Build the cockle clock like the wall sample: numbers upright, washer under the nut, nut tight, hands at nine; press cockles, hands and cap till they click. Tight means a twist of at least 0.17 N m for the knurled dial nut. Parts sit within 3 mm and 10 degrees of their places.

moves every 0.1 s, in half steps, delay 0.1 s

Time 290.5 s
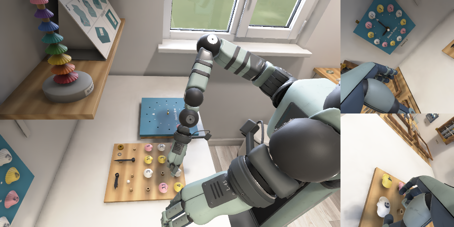C542 R517654347500600500459500409029t513510591i513568591m505537563r492534556e542567427 L517582282501600500598499520081t513510603i518411604m503411605r489410602e603534259

hold
hold
hold
R502512499500498500500
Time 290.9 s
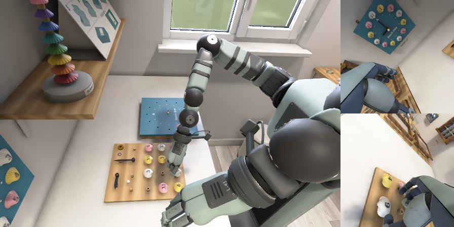C542 R517654347500600500459500409029t513510591i513568591m505537563r492534556e542567427 L517582281501600500598499520081t513510603i518411604m503411605r489410602e603534259

R504524499
R504530499
R504526501
R503520501
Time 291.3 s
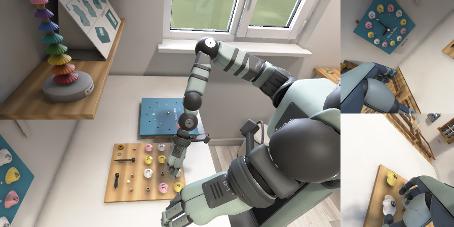C542 R518660347500600500460500408029t513510591i513568591m505537563r492534556e541571426 L517582281501600500598499520081t513510603i518411604m503411605r489410602e603534259

R502512499
R502506499
hold
hold
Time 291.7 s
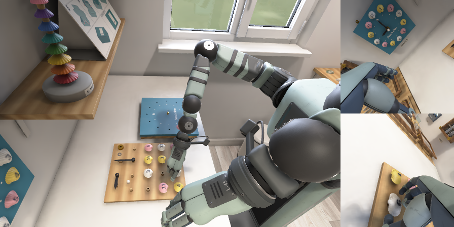C542 R517662347500600500460500408029t513511591i513568591m505537563r492534556e541572425 L517582281501600500598499520081t513510603i518411604m503411605r489410602e603534259

Rt500502500i500498500
Rt500505500i500495500
Rt500505500
Rt501504500i501495500
Ri501495500
Rt500502500i500495500
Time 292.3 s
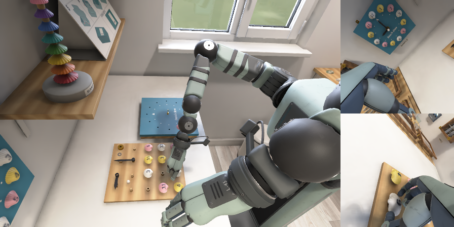C542 R517662347500600500460500408021t514516591i514562591m505537563r492534556e541572425 L517582281501600500598499520081t513510603i518411604m503411605r489410602e603534259

Rt499497500i500495500
Rt499499500i500499500
Rt500502499i500497498m500500498r500500498
Rm500500497
